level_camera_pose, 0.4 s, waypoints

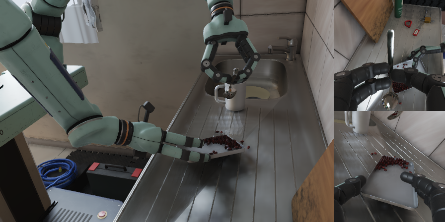R 16 425 596, 82 49 30, 48 -27 -84, 86, tips 0 -59 176, 15 31 176, -15 67 177. L 138 271 638, 2 76 -65, -100 1 -2, 0, tips 0 14 159, 15 -8 160, -15 -8 160. Camera 469, -5 47 88, 99 11 0
R504606399582549530548473416086t500500500i500500500m500500500 L535568409502576435400501498000t500500500i500500500m500500500

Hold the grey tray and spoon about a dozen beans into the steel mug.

R504608399580546537548487413071t500523498m500461498 L528575391506580441400503495000t500498499i500501500m500503498
